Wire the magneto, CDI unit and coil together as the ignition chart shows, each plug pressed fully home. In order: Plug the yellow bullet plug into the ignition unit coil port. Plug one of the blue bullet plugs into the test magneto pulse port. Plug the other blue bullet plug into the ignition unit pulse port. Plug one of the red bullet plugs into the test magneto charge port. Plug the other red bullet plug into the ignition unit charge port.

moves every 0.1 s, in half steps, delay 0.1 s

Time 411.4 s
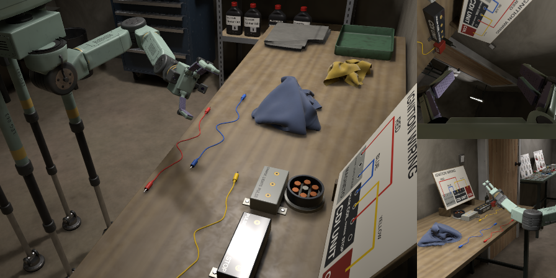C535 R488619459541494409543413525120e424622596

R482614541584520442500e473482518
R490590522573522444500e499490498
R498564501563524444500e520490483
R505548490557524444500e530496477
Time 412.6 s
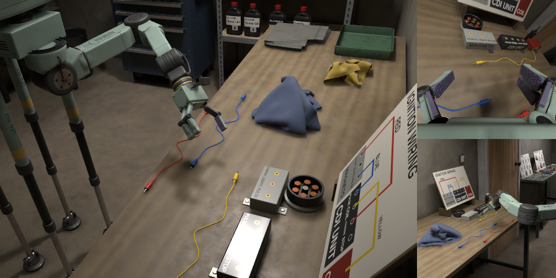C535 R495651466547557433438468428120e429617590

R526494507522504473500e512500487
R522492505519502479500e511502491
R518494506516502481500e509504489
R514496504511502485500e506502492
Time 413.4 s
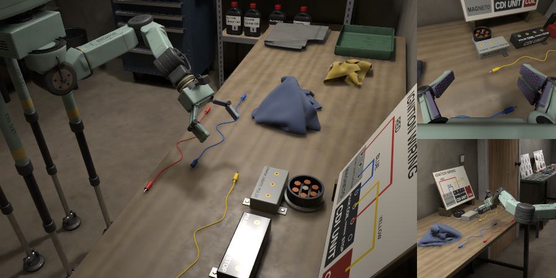C535 R502648467560558444432500427120e433617586

hold
R502502496506504500460
R504504489513512502460
R506506479521520506460
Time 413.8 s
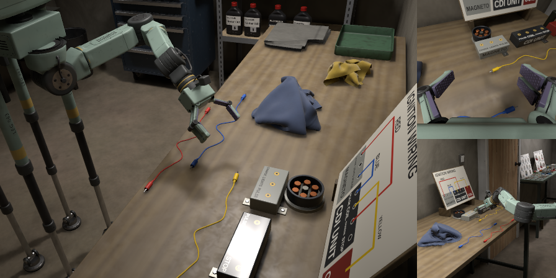C535 R502649467558559444430502429119e434616586

R508506472531530508460
R511506467540538511460
R512506461544542512460
R511508460547546513460
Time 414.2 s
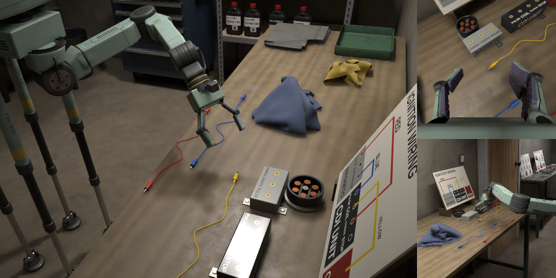C535 R505650461540576450414512450088e439607576

R512508461547546513460
R513506460547546513460
R512508461546544511462
R513510463546544511500
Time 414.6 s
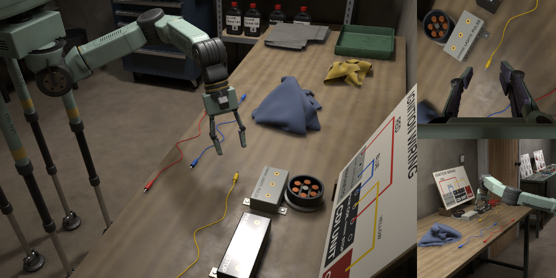C535 R507652453519592466403514482056e450603552

R513512466543542511500
R510520471536534509500
R509530479531528505500
R508536491523520502500
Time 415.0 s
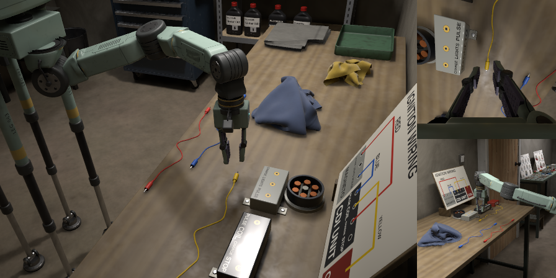C535 R509655445503600496402504519027e454603523

R506538498514512501500
R503530503
R501520502503502500500
R501510502
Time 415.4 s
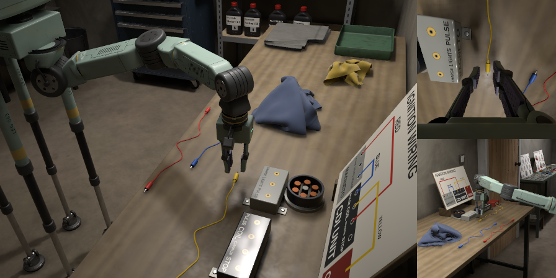C535 R510662444502600504404500527027e454607513

hold
R500502500
hold
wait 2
R499508498
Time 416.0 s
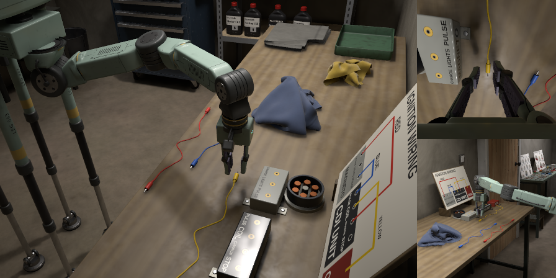C535 R510663444502600505404500528027e455608513

R495516497
R493524495500502500500
R495528497
R497528500
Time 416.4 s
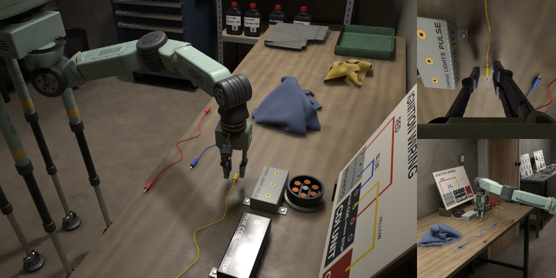C535 R509667443502600505404500529027e455609513

R498526501
R500522500
R500520500
R500516500
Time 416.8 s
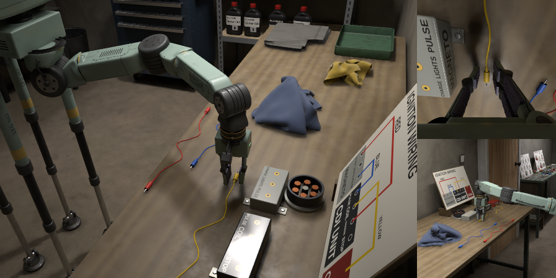C535 R509672444502600505404500528027e456611514

R500510500
R500504500
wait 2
R500504500502500499473
hold
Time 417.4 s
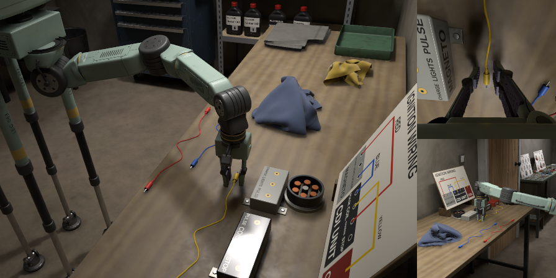C535 R509674444502600505404500528027e456612515

hold
hold
R503504500
hold
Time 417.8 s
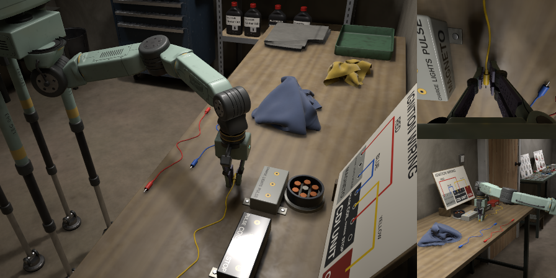C535 R509674444502600505404500529012e456612515

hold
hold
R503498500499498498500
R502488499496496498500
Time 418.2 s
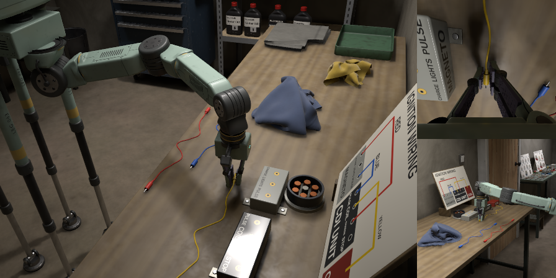C535 R509674444502600505404500528011e456612514

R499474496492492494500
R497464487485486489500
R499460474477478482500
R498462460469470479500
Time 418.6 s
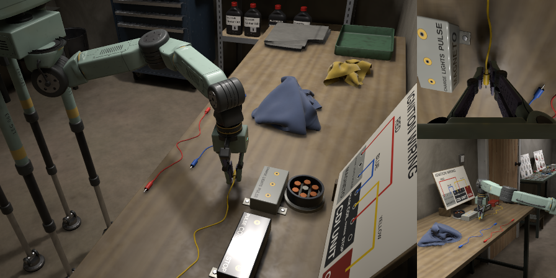C535 R509668442508600497402509520012e456609519

R495468447461462473500
R495474439457458468500
R494478434456456466500
R494478434453454466500e493480511
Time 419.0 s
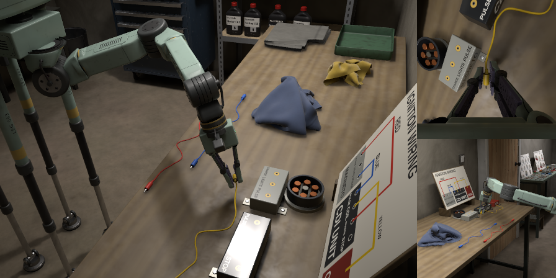C535 R508662430533591476406531486012e454604528

R491478434453454466500e496488493
R493478436456456466500
R493480433455456465500
R494480434455456465500
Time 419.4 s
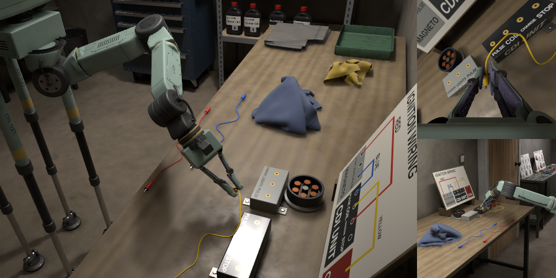C535 R507657416564569466427540444011e453601526

R493478436455456465500
R493476436455454465500
R493478436455452465500
R491480437455452465500e473542369
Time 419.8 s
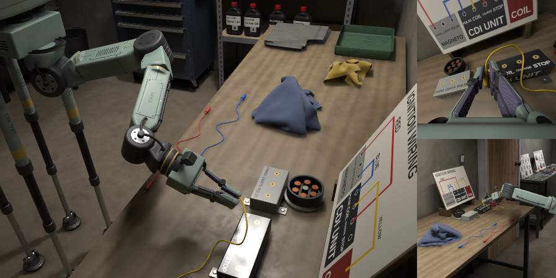C535 R505652402588539473460530413011e454607510

R494484443459456467500e455522366
R500488450463462468500e444512375
R512500464472470476500e447518400
R522512476479478484500e458526425
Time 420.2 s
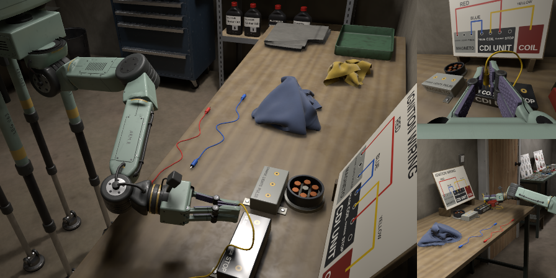C535 R505650390599512494493507401011e446613483

R528522490487486490500
R530526498495492494500
R528524502497496497500
R517516501
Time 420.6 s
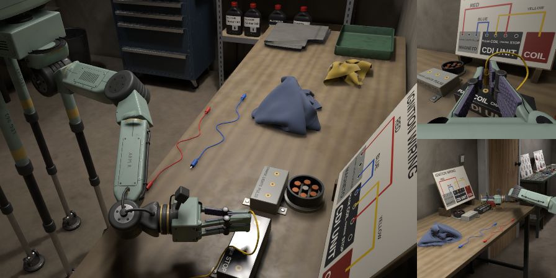C535 R511654388600505503503499400011e439620471

R508508501
R506504500
hold
R501502502
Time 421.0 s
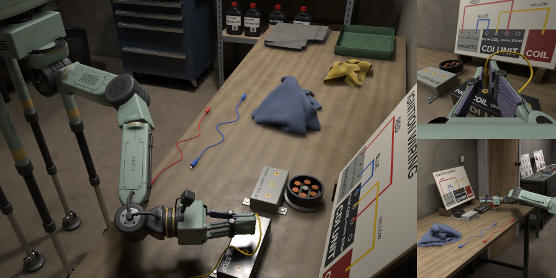C535 R513656388600505503503498400011e439622470

hold
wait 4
R498500501
R498502501
R498506501
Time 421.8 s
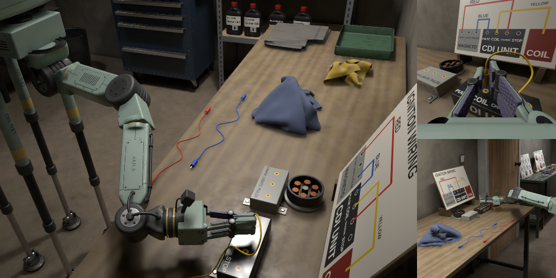C535 R513656388600505503503498400011e439622471

R500510500
R500512500
R500514500
R500514500
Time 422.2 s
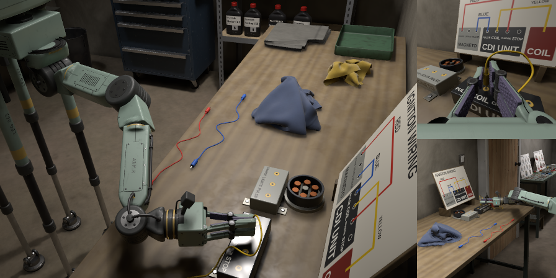C535 R513658388600505503503498400011e439623470

R500512500500500500500
hold
hold
hold
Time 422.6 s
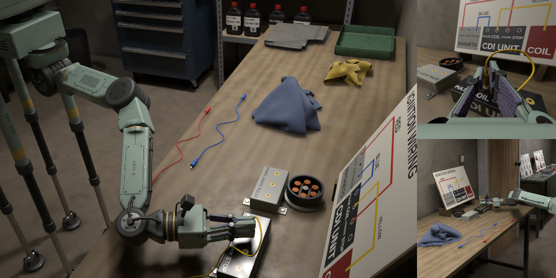C535 R513659388600504503503498400011e439624470

R500510500
R500518500
R500524500
R500530500
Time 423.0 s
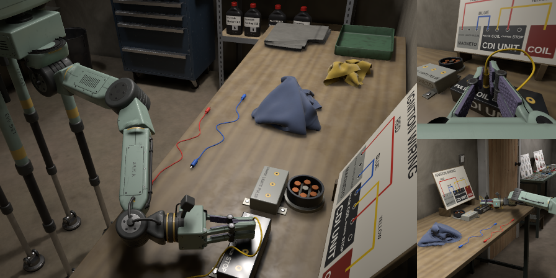C535 R513660388600504503503498400011e439625470

hold
hold
R502514499
R502506499
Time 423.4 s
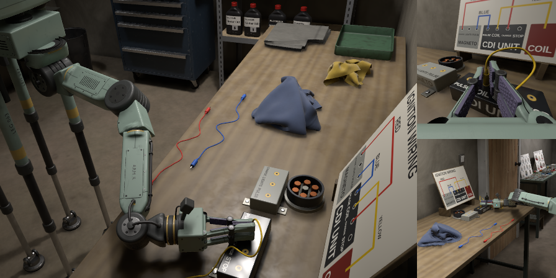C535 R512661388600502503503498400011e439626469

R502500499
R500496500
hold
R500496500
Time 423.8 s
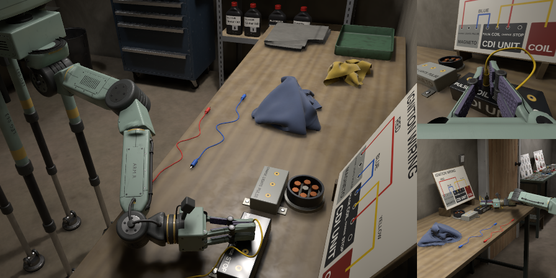C535 R513661388600504503503498400011e439625470

hold
hold
R500498500500500500516
hold
R492500499
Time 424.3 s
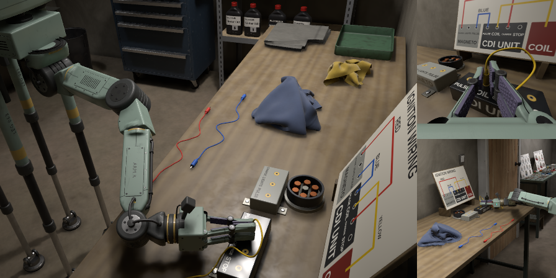C535 R513661388600505503503498400013e439625470

R483498501
R468488506501500502500
R460480515504502505500e507454518
R461478538512506511500
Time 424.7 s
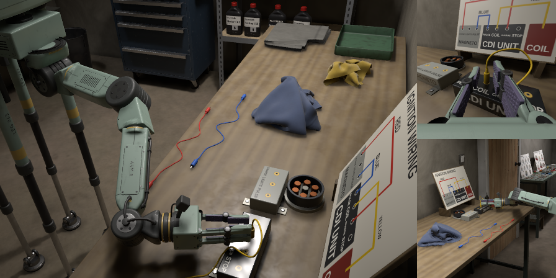C535 R509660389600505502503499400027e440623471

R471478561517508517500
R490484590525512526500
R505492611531516531500
R515498626534518534500
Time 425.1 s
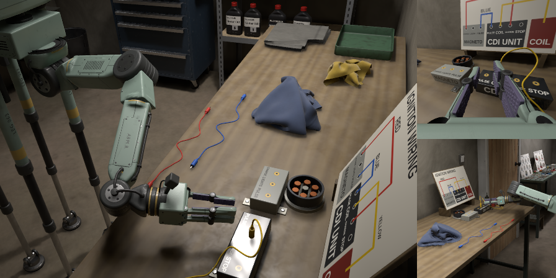C535 R502655401598517497495511401027e446608486

R516502628535518536500e532466659
R516502625535518536500e529504661
R519502625535518536500e516518659
R520500627534522531500e502524655
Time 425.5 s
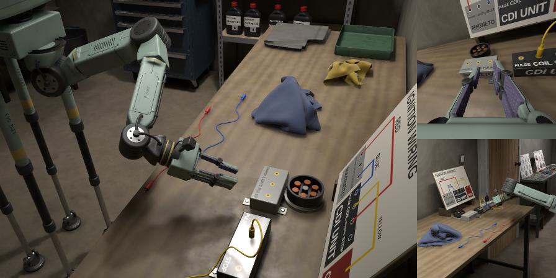C535 R505655428590543491476532408027e453599519

R519498625530526530500e485512646
R519500628529530528500e465494642
R518498626526534525500e459512637
R517498629525538523500e451520631
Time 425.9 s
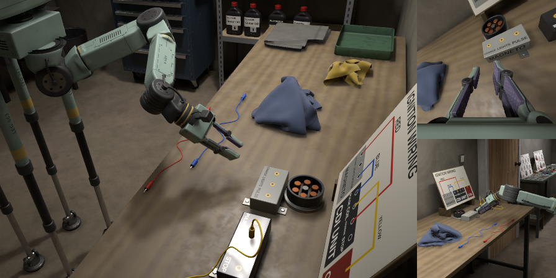C535 R509655455576564488451544424027e450601551

R519500625522538523500
R519500628522538523500
R516498625522538523500
R516498625522538523500
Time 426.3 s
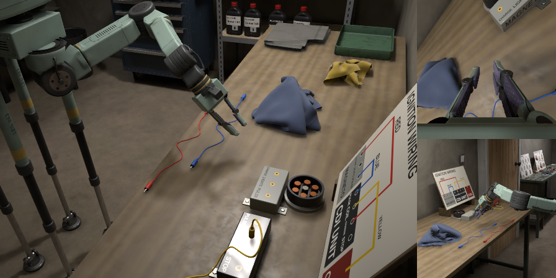C535 R513654483559579482425544450027e438603576

R518498626522538523500
R518498626524538522500
R518500626524536522500
R518498626524536522500
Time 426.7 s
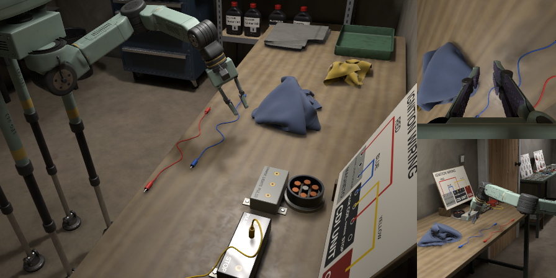C535 R516654510539590482409536482027e429605587

R516498628524538522500
R515500626524538522500
R515502621524536522500
R515512605522534520500
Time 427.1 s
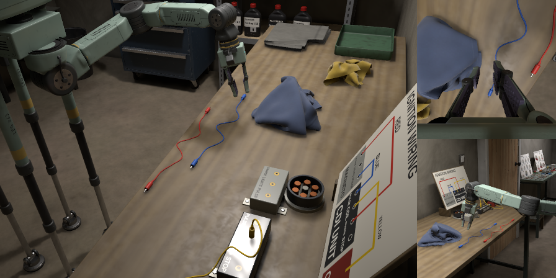C535 R519653538520597489403521513027e429606588

R513524583521528519500
R508534556519520513500
R504536533515516508500e514500486
R503532516511510507500e511502488
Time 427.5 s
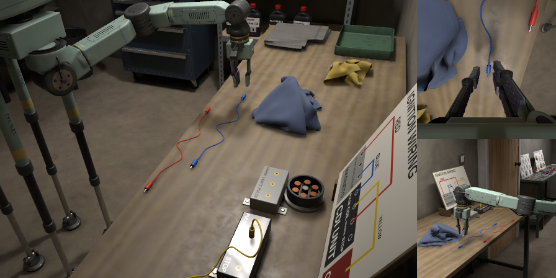C535 R522658556505600499407505536027e433607584

R501522504507504502500
R500512500
R500506500
hold
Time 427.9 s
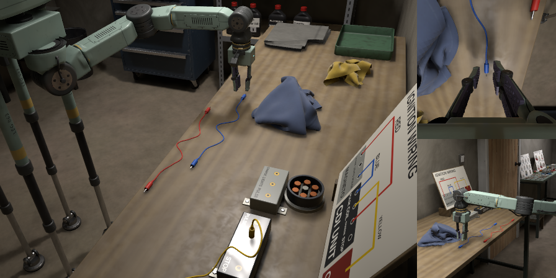C535 R522663558503600504408501540027e434608582

hold
hold
R499508498
R500520497501502502500
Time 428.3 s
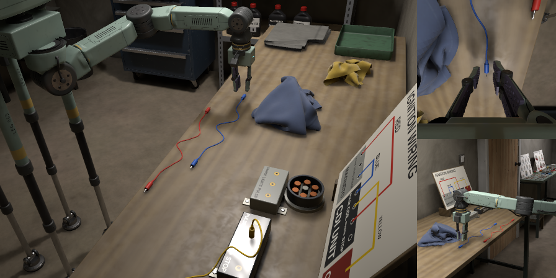C535 R522663558503600504408501540027e434608582

R500532497
R499538496
R499536498
R498530501
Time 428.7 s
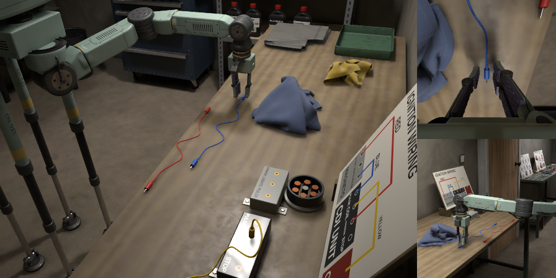C535 R522670558502600505409500541027e435611583

R498518501
R500512500
hold
hold
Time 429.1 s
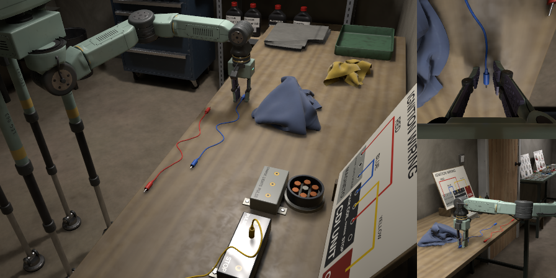C535 R522674558502600505409500541027e435613584

hold
hold
R500502500500500500472
hold
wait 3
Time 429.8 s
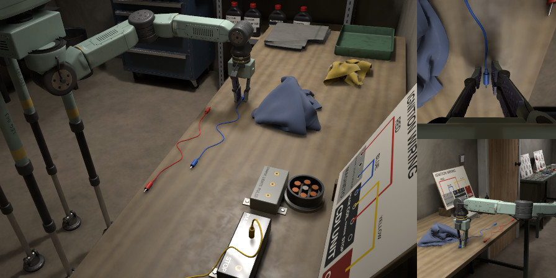C535 R522674558502600505409500541020e435613583

hold
hold
hold
R500494500499498498500
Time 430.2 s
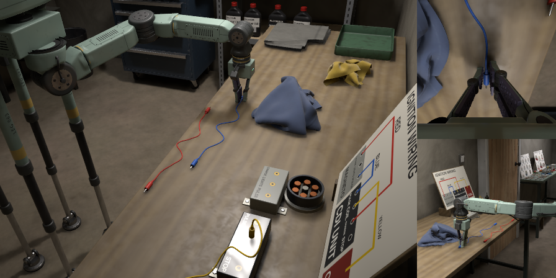C535 R522674558502600505409500541011e435613583

R502484499497496497500
R500474494493490495500
R499464483488480492500
R499460467485466489500
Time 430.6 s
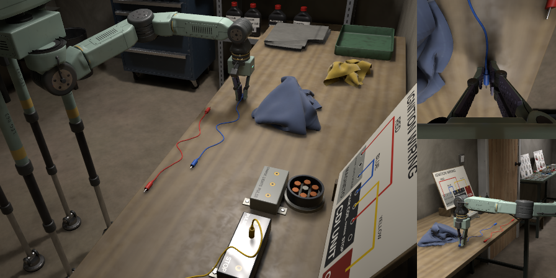C535 R522671557504600503407503537011e434612584

R498462452483452486500
R498470436479442484500
R498478429477436482500
R496480424478432480500
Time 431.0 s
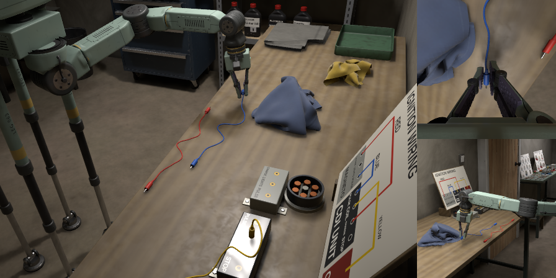C535 R522663547515599493401516503011e430609588

R497480422478430480500
R497480422476430481500
R498482423477430482500
R495482423477428482500e507474481
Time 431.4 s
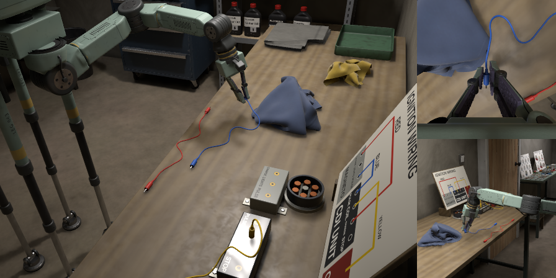C535 R521659531534593490416526452011e426604589

R495480423476430481500e520494478
R496480424476430481500e528496468
R498482426479430481500e542508457
R497482422478428480500e552510443
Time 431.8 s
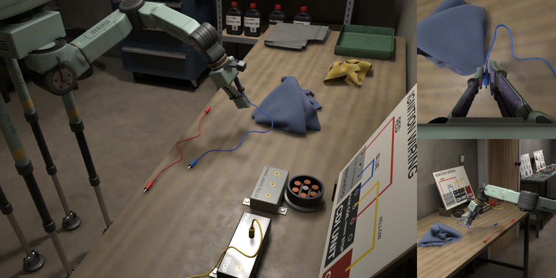C535 R520655514550586497456523413011e430600584

R496482424478428480500
R495482423478434480500
R496484417482446479500
R495486407485458473500
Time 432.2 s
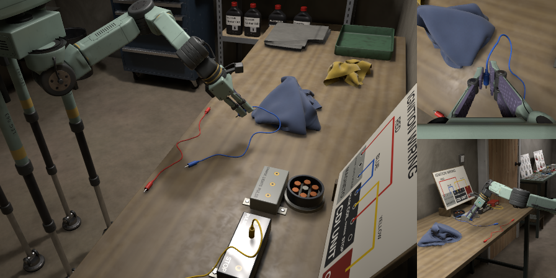C535 R519651497560579513508510401011e441600570

R495490397491476468500
R495494389497494463500
R495496379502508459500
R494496375506514458500
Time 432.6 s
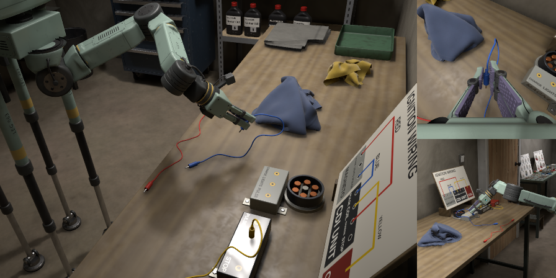C535 R519649478571567521529499404011e449599549

R492496376506516458500
R491498372506518458500
R492498373508518457500e504516390
R497500382508518459500e495512389
